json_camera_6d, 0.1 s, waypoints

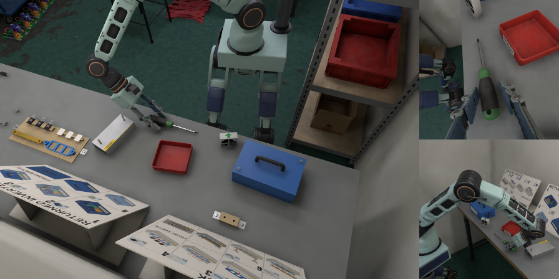R -194 -73 1063, 58 58 57, -33 81 -50, 46. Base. Camera 875, -5 -53 -84
{"arm": {"position": [-0.194, -0.073, 1.063], "rotation": [0.744, -0.105, -0.659, -0.325, 0.806, -0.495], "gripper": 0.046}, "base": [0.000, 0.000, 0.000]}

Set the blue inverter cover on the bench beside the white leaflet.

{"arm": {"position": [-0.195, -0.081, 1.050], "rotation": [0.748, -0.110, -0.654, -0.318, 0.806, -0.499], "gripper": 0.047}, "base": [0.000, 0.000, 0.000]}
